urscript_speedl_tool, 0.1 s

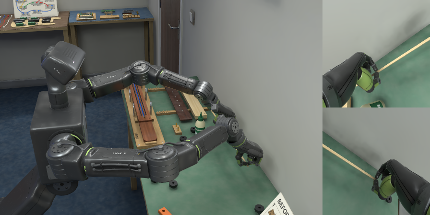R 321 826 1035, 0 100 0, 98 0 20, 0, tips 17 36 107, 19 54 108, 7 44 65, -10 42 58, -22 41 52. L 273 825 1278, 0 100 0, -98 0 -18, 0, tips 18 -36 106, 19 -53 108, 6 -44 65, -10 -41 58, -22 -41 53. Base. Camera 916, 0 48 87, 100 0 0

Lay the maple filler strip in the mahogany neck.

speedl(in_tool([0.002, -0.027, -0.227, 0.00, 0.00, 0.00]), a=5) # right
rq_move(255) # right
set_thumb([0.000, 0.000, 0.000]) # right
set_index([0.000, 0.000, 0.000]) # right
set_middle([0.000, 0.000, 0.000]) # right
set_ring([0.000, 0.000, 0.000]) # right
set_little([0.000, 0.000, 0.000]) # right
speedl(in_tool([0.003, 0.028, -0.228, 0.00, 0.00, 0.00]), a=5) # left
rq_move(255) # left
set_thumb([0.000, 0.000, 0.000]) # left
set_index([0.000, 0.000, 0.000]) # left
set_middle([0.000, 0.000, 0.000]) # left
set_ring([0.000, 0.000, 0.000]) # left
set_little([0.000, 0.000, 0.000]) # left
set_base([0.000, 0.000, 0.00])
